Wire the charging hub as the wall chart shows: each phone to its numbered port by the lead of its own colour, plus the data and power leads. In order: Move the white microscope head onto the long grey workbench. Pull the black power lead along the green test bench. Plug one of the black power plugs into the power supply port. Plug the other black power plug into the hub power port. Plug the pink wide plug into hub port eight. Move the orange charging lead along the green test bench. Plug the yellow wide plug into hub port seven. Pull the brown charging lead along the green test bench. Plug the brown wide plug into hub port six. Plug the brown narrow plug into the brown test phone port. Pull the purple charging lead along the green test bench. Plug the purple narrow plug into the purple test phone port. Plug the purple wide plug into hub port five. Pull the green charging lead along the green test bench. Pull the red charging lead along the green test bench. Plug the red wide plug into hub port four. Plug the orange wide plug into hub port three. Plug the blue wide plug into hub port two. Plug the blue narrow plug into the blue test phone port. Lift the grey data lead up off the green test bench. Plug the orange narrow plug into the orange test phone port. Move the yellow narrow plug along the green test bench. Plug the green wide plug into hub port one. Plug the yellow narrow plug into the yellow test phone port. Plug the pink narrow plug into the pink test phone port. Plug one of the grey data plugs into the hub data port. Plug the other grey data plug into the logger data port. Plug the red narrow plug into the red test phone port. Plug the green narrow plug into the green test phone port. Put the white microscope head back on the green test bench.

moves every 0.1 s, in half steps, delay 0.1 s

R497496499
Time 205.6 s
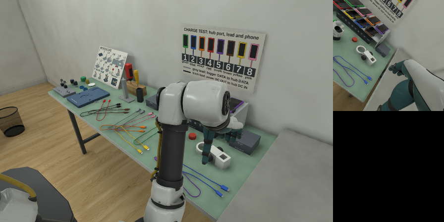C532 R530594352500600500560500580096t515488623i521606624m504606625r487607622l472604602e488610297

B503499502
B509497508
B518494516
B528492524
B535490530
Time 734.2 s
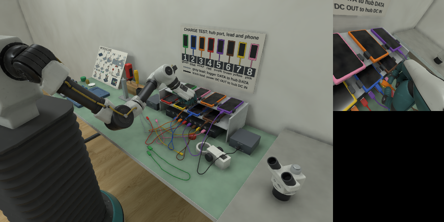C532 R525633477508598518593499463001t518535606i519557608m507545562r490543556l478542550e446610418

R554498483499536498500t501511494i502488492
R552502485499536498500t502513493i503487491
R547514491501530497500t502515492i503485490
R535520498502522499500t502516492i502484489
R520514501
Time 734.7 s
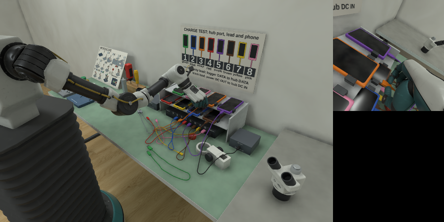C532 R539636474514598514577498436000t518535605i519556607m507545562r490543556l478542550e450602431

hold
R496496498499500498500t501514493i503485490
Rt500509496i502489493r500500499
Rt500506498i501492495
hold
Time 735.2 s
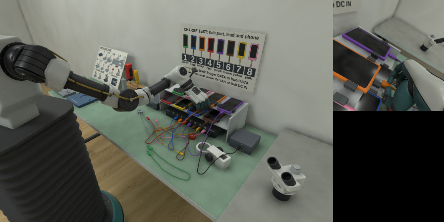C532 R541638474515598514575498434000t518535605i518557608m507545562r490543555l478542550e450600435

hold
R496494498t501507497
hold
R495494496
hold
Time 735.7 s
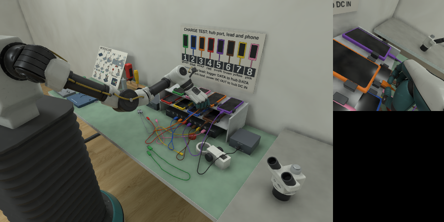C532 R541638474515598514575498434001t518535606i519556608m507545562r490543555l478542550e450600435

hold
hold
R501496502495496496500
R502496503490492492500
R502496506487490492500
R502496503487490492500
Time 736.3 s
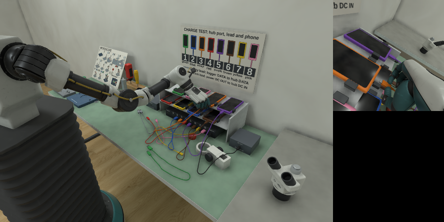C532 R541638475517598511577493437001t518535606i519556608m507545562r490543555l478542550e449600436

hold
R497496499498498497500
hold
hold
hold
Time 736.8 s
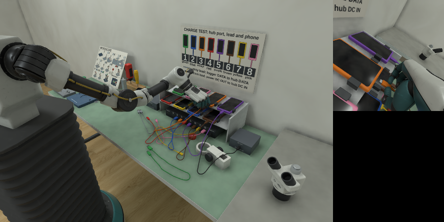C532 R542637475521598506580486441001t518535606i519556608m507545562r490543555l478542550e448601437

hold
R500496500500502500500
R501496502500504500500
R502494503
R502494503
R502496503
R501496504
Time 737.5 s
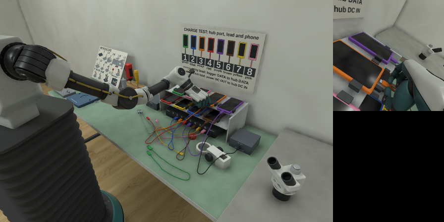C532 R543637476521598505578487440001t518535606i519556608m507545562r490543555l478542550e449599439

R501494504499502498500
R502494503t501508496r500500501
R501494504502502499500t501510495i502490494
Rt502512494i502488492
Rt503513493i503487491
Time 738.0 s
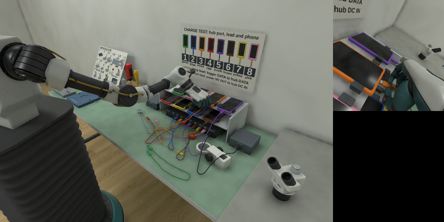C532 R544638476521598505578486438001t517535606i519556608m507545562r490543556l478542550e449597441

Rt503515492i502485490
Rt504516492i500484489
hold
hold
hold
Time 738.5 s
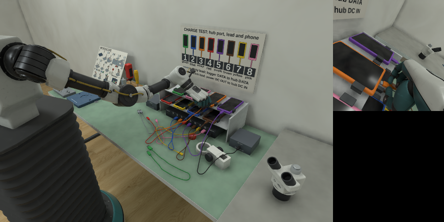C532 R544638477521598505577486438000t516536605i519556608m507545562r490543556l478542550e449597441

hold
hold
hold
R497494499
R494494494500498500500
R492496491
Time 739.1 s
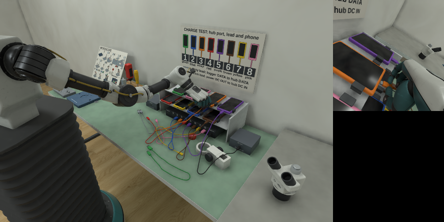C532 R544637477521598505577486438000t516536605i519556608m507545562r490543556l478542550e449598441

R491496489500498500500t505514493i503485489
Rt504509496i502489493r500500499
Rt503505498i501492495
hold
hold
